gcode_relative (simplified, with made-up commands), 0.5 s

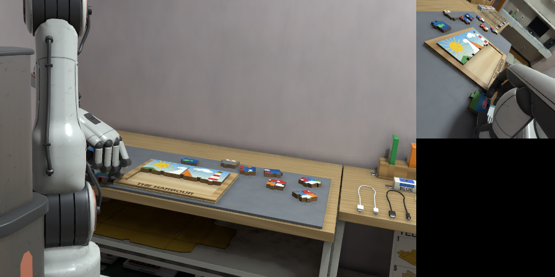R 452 140 16, 0 -1 -100, 7 -100 1, 22, tips 24 37 156, 24 99 157, 9 62 105, -14 57 94, -31 56 84. Base. Camera -592 -445 434, 93 27 -24, 29 -95 8

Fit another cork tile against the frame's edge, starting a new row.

G91 G1 X-0.6 Y-0.1 Z4.8 A0.0 B0.0 C0.0 S7.3
M100 (thumb) 0.6 6.6 -4.9
M100 (index) 1.1 -6.4 -5.1
M100 (middle) 0.0 -0.5 -6.4
M100 (ring) -0.4 -0.7 -5.2
M100 (little) 0.8 1.1 -5.1
